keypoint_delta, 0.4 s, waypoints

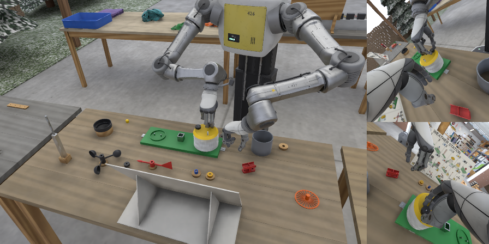R 77 724 967, 1 100 0, -34 0 -94, 20, tips 15 31 134, 26 68 135, 6 66 135, -12 47 60. L 157 715 797, 0 100 1, 75 1 -67, 33, tips 15 -26 134, 26 -75 135, 7 -75 136, -11 -44 71. Base. Camera 847, -4 59 81, 100 7 0

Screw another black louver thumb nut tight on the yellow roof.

R502500499467500505525500496t500498499i500503500m500504500r500499500 L500500500503500497496500503t500500499i500500500m500500500r500500500 B500500500
